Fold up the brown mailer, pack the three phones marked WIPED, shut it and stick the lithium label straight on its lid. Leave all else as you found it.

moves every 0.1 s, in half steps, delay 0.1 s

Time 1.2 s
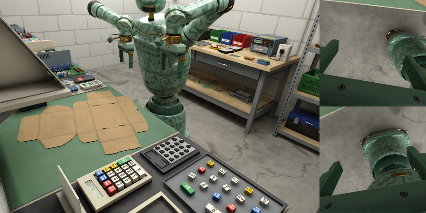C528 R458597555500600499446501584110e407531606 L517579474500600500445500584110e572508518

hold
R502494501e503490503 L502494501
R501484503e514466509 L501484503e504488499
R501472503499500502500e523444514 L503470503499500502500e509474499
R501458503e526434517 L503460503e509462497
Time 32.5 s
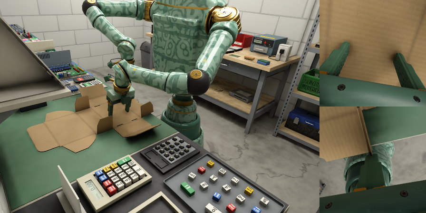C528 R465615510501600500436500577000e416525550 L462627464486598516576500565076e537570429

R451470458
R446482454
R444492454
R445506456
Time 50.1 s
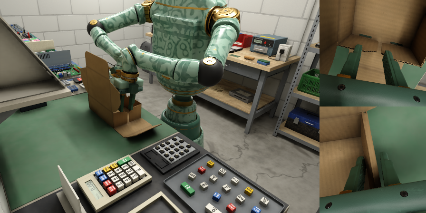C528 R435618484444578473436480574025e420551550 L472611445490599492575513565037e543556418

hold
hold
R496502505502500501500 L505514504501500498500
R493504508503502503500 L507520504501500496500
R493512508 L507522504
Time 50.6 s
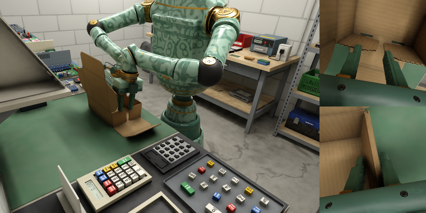C528 R435618484443578473436479574026e420551550 L472611445489599492575514565037e543556418

R496520505
R496522505
R497520503
R497524503502500501500 L507520504
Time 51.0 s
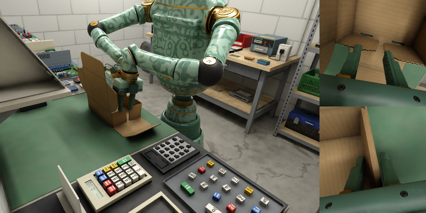C528 R434620485442577474437478574025e421552550 L472611445489599491575514565037e543556418

R497524503
hold
R495522503
hold
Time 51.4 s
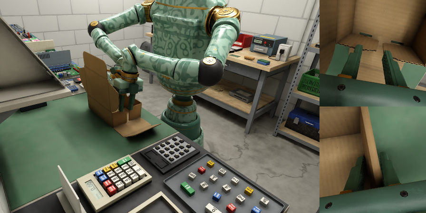C528 R435621486444579475436478574025e421552550 L473611445490599491575514565035e543556418

hold
R494518500 L504504506511498487500
L503490509518496477500
R494516500 L502488511515498482500
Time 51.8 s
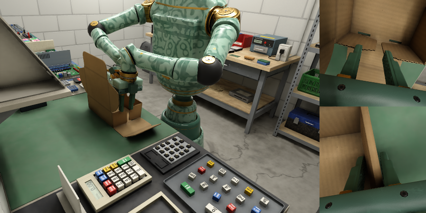C528 R435621486444579476436478574025e421552550 L473611446495600496575506566037e542556418

L505490510506500494540
L506498506503500499540
L505504504500500500540
L501510503500500500514
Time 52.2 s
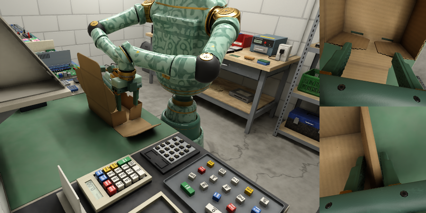C528 R435621486444579476436478574025e421552550 L474609448501600501575499567078e540553418

L500514500
L498520499
L498526499
hold
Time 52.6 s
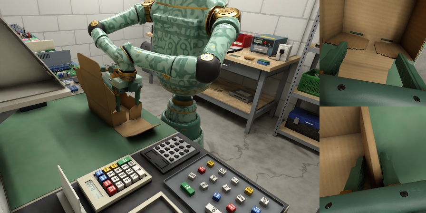C528 R435621486444579475436478574025e421552550 L474610448499600500575500567082e540554418

L501526498
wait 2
R494500500 L501524498
R494484500 L501522498501500498497
R494482500
hold
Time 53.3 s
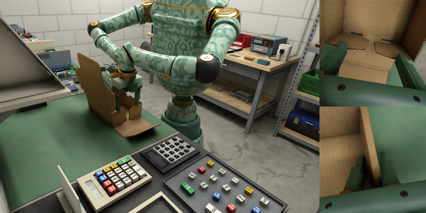C528 R434620486443579476437477574025e421552550 L474610448499600500575500567081e540554418

L500522500
L500522500
hold
L501522498501500496497
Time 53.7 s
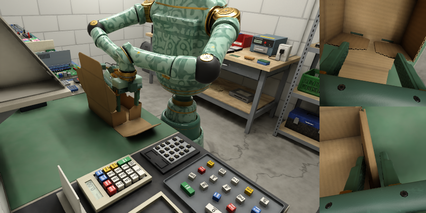C528 R434619486442578474437478574026e420552551 L474610448499600500575501566078e540554418

hold
L502522501501500498493
L502522501
hold
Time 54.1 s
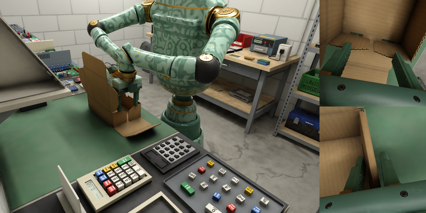C528 R434619486442578474437478574025e420552551 L474610448500600500575501567070e540554418

hold
R495500503
L504522501
R495508503
R495516503
